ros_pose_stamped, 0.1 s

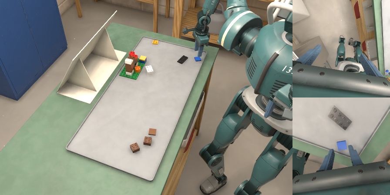R -38 -503 63, 1 0 -100, -36 -93 -1, 40. L 296 192 404, 0 0 -100, 0 -100 0, 110. Base. Camera 908 391 1089, -38 -56 -74, -83 56 0
right_pose: {position: {x: -0.0383, y: -0.5025, z: 0.0627}, orientation: {x: -0.983, y: 0.182, z: -0.005, w: 0.002}}
right_gripper: {position: 0.0405}
left_pose: {position: {x: 0.2956, y: 0.1924, z: 0.4037}, orientation: {x: 1.000, y: 0.001, z: 0.000, w: 0.000}}
left_gripper: {position: 0.1100}
base: {forward: 0.0000, left: 0.0000, turn_left: 0.000}

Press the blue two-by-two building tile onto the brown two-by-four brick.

right_pose: {position: {x: -0.0447, y: -0.5005, z: 0.0510}, orientation: {x: -0.981, y: 0.196, z: -0.001, w: 0.004}}
left_pose: {position: {x: 0.2958, y: 0.1923, z: 0.4040}, orientation: {x: 1.000, y: 0.001, z: 0.000, w: 0.000}}
base: {forward: 0.0001, left: -0.0001, turn_left: 0.000}
